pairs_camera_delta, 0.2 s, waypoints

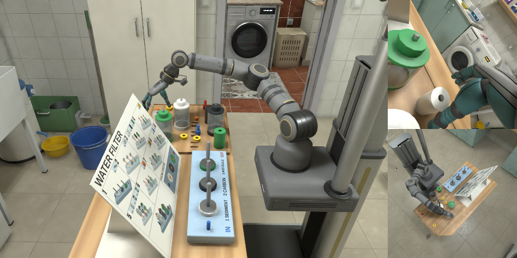R -150 -89 1199, 0 84 55, -93 20 -30, 81, tips 13 -10 103, 20 88 105, 5 85 105. Base. Camera 684, 0 -84 -55

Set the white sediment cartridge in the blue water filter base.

position x=+0 y=+0 z=+0 thumb thumb_x=+0 thumb_y=+1 thumb_z=+0 index index_x=+0 index_y=-1 index_z=+0 middle middle_x=+0 middle_y=+1 middle_z=+0 | base forward=+0 left=+0 turn_left=+0.0
